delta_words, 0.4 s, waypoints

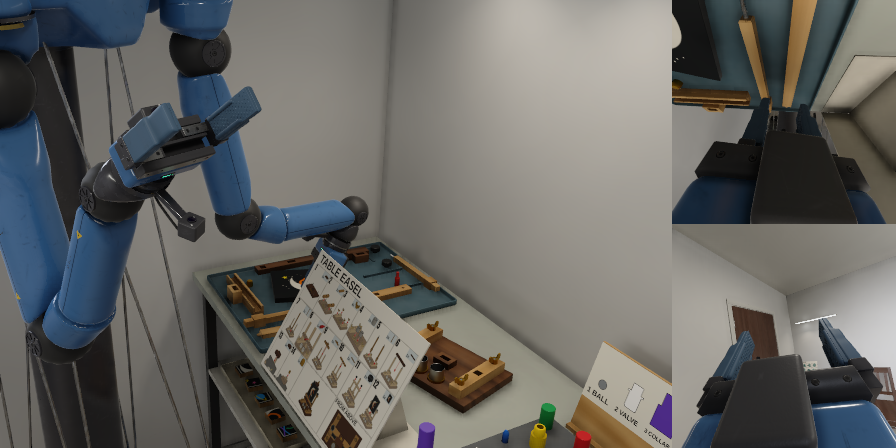R -120 178 681, 62 -59 -51, -64 0 -77, 94. L -36 840 1529, -44 88 -17, 31 -3 -95, 40. Base. Camera 943, 1 40 92, 100 -3 0

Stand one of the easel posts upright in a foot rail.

R right 1 L left 94 down 42 away 8 tipnear 6 ccw 9 tipleft 17 B500500500
